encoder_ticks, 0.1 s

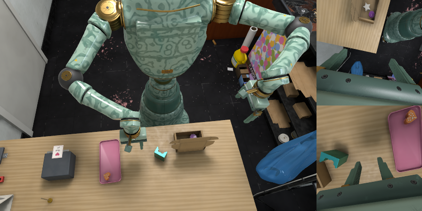R joints 72 38 -88 94 88 -88 84, 506 -189 95, 20 1 -98, 1 -100 0, 42. L joints 98 61 -92 107 131 -101 -14, 442 278 265, 0 -18 -98, -100 0 0, 110. Torso joints 422. Base. Camera 835 -124 1046, -49 6 -87, 11 99 0
2869,2484,1049,3120,3051,1049,3007,42,3160,2743,1004,3264,3535,901,1893,110,422,0,0,2048

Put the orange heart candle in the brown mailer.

2860,2511,1074,3048,3051,1090,2888,46,3160,2743,1003,3263,3535,900,1893,110,421,0,0,2048
